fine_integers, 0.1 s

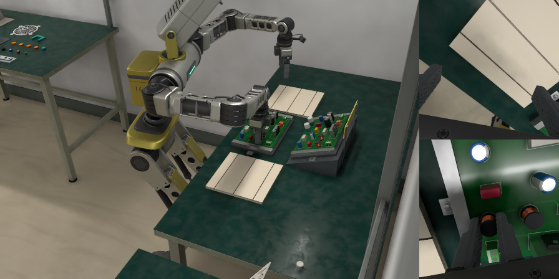R 377 -20 822, 0 0 -100, 13 99 0, 18. L 416 405 916, 0 0 -100, 31 -95 0, 110. Base. Camera 628 -1536 1936, -23 78 -59, 97 25 -5
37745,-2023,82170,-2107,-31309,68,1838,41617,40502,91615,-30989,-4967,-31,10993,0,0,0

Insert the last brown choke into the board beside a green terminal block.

37747,-2026,82183,-2107,-31308,68,2838,41616,40504,91618,-30989,-4967,-34,10993,2,1,2
